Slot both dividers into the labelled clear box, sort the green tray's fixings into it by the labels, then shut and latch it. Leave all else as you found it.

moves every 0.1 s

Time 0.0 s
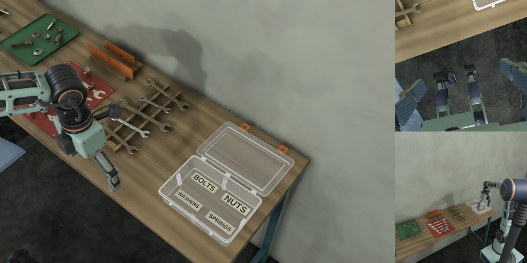C552 R439709387500600500573500432138e364621346

hold
R500498500
R500492500e500492500
R500485500e500484500
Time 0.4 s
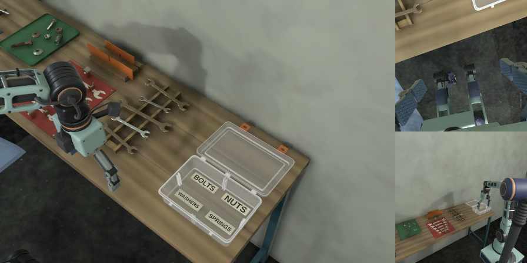C552 R439706387500600500573500432138e364620346

R500479500e500479500
R500474500e499479500
R500474500e499479500
R500478500e500479500
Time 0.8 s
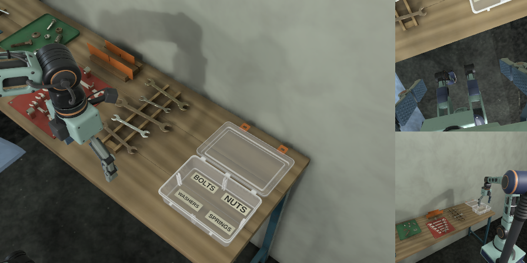C552 R439696387500600500573500432138e364611346

R500481500e501479500
R500480500e501479500
R500480500e500479500
R500479500e500479500
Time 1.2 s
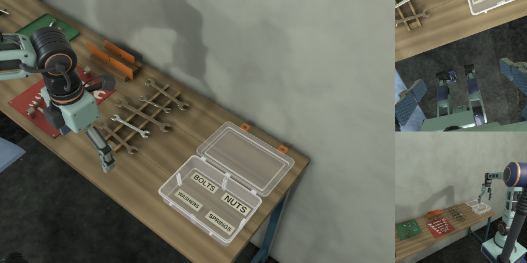C552 R439687387500600500573500432138e364601346

R500480500e500479500
R500482500e500479500
R500488500e501481501
R500495500
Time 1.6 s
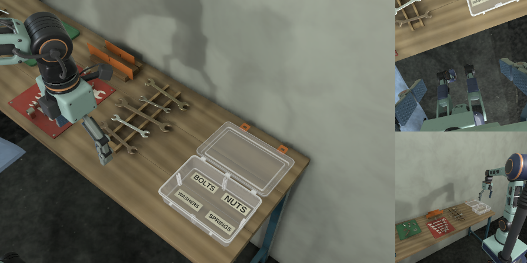C552 R439680387500600500573500432138e364593346

hold
hold
hold
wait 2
B504503501
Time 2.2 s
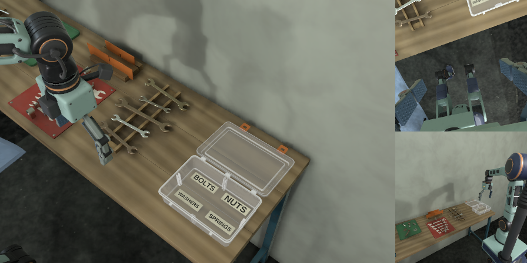C552 R439680387500600500573500432138e364592346

B512508501
B521514502
B530520503
B537525505
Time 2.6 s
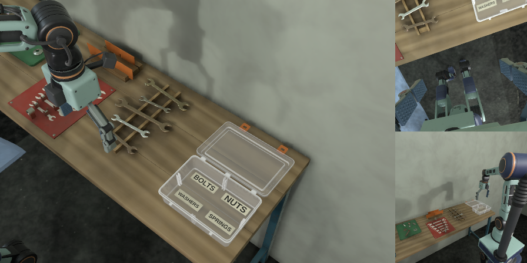C552 R440680397500600501573501432138e365592356

B542529505
B547532505
B550534506
B553536507
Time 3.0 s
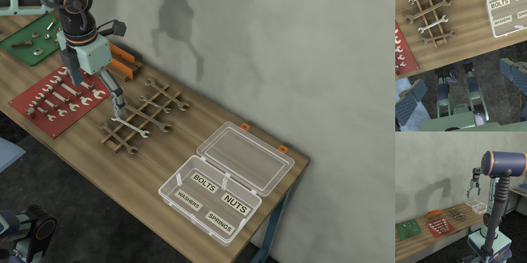C552 R443680422500600501575500433138e368592380

B553536506
B552535506
B550534506
B546532505
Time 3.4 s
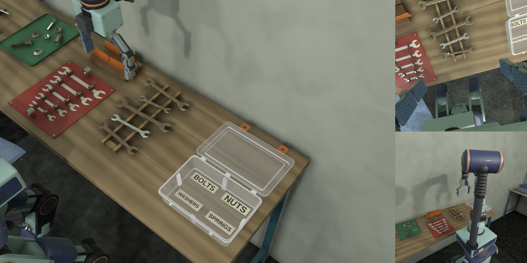C552 R445680452500600500576500435138e372592408

B540528504
B534523504
B527518504
B519513503
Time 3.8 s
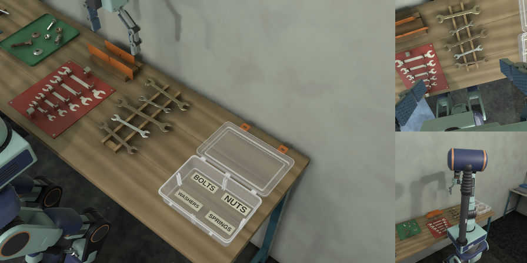C552 R446680472500600500577500436138e373592427

B510507501
hold
hold
hold
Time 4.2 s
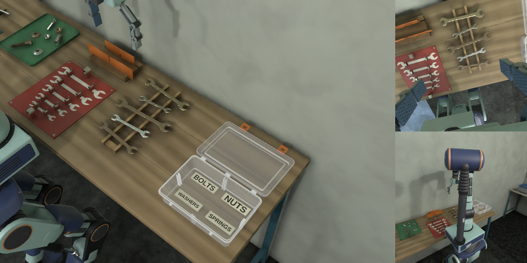C552 R446680474500600500577500436138e374592430

hold
hold
R497504506500504500460
R494509513500509500460
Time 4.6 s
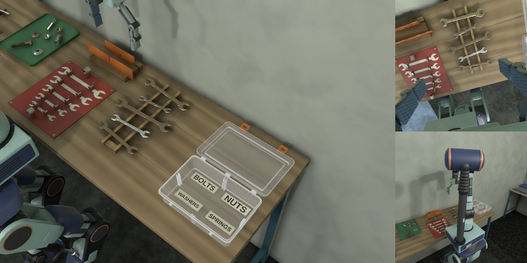C552 R445681476500600500574500433131e374592430

R492514519500513500460
R491517522500516500460
R489519526500519500460
R488519527500519500460
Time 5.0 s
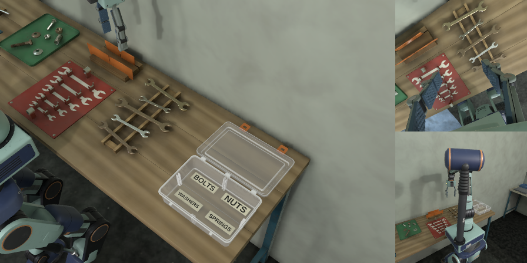C552 R441689486500600500555500416076e376593433

R488519526500519500460
R488519526501519500467
R489519526501519500500
R489519526500519500500
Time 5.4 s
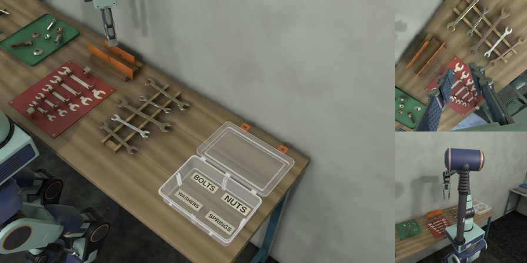C552 R436697498500600500528500404036e379594439

R488520527500519500500
R488520527501519499500
R489519526501519499500
R489519526501519500500
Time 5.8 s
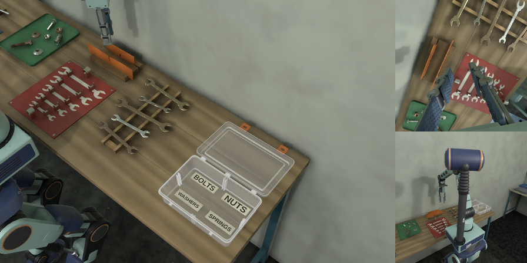C552 R431706509500600500500500400036e382597447

R489519526500519500500
R488519526500519500500
R488519527501519500500
R489519526501519500500
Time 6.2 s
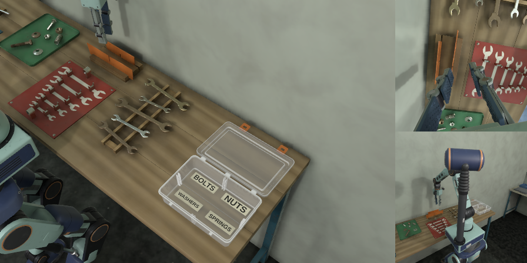C552 R426714521500600500472500404036e384601456

R488520526501519500500
R488519526501519500500
R489518525500518500500
R491517523500517499500
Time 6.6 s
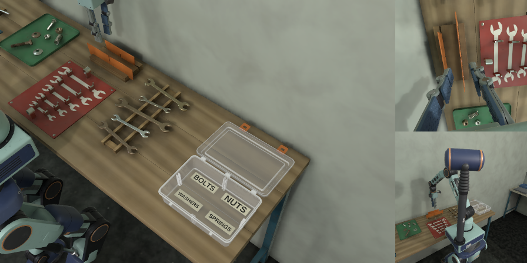C552 R422721530500600500449499414036e384606466

R492514518500513499500
R494509512501509500500
R498504507501505500500
hold
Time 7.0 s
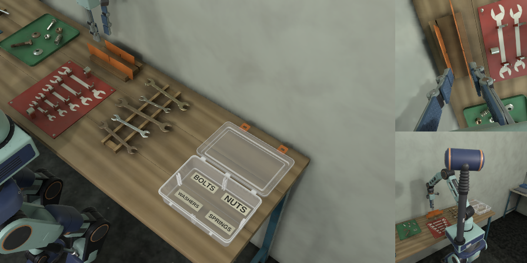C552 R419726536500600500437500423036e383610472

hold
hold
hold
R499510497
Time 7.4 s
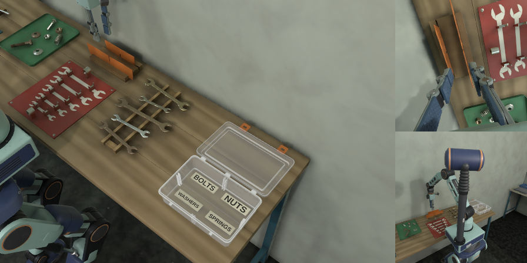C552 R419726536500600500437500423036e383610472

R498521493
R498531492
R498534493
R499533495
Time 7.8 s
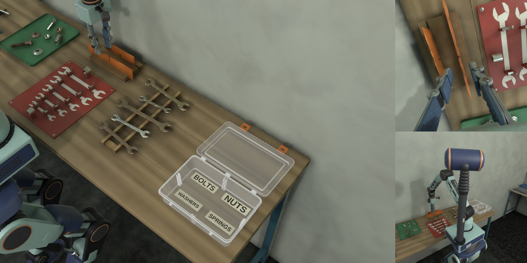C552 R418739533500600500437500423036e385612475

R500528497501500500500
R500520499
R499513500
R500506500
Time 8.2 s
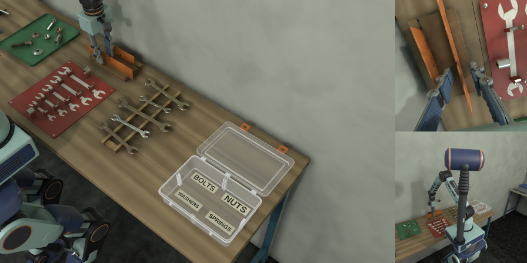C552 R418747533500600500437500423036e387616478

hold
hold
hold
R500500500500500500464
hold
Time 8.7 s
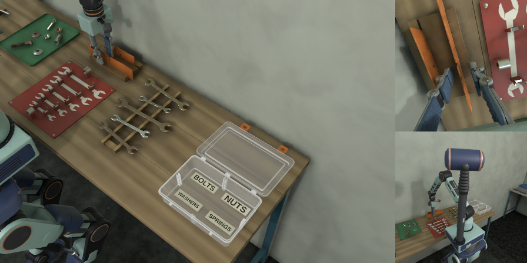C552 R418748533500600500437500423034e387616479

hold
hold
hold
hold
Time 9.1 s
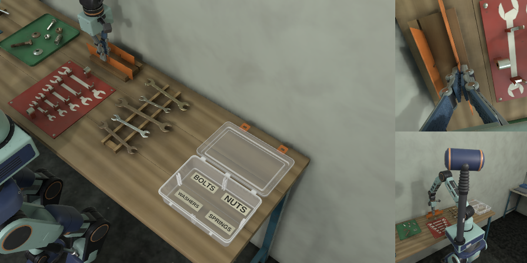C552 R418748533500600500437500423001e387616479

hold
hold
hold
hold
R500488500
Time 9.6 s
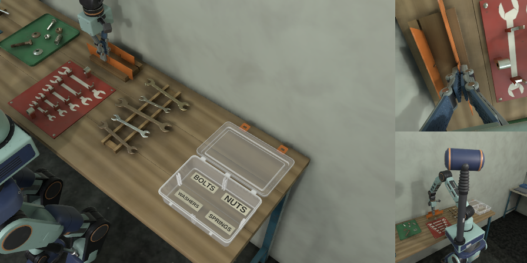C552 R418747533500600500437500423001e387616479

R500475500
R501461499
R503456496
R511463483
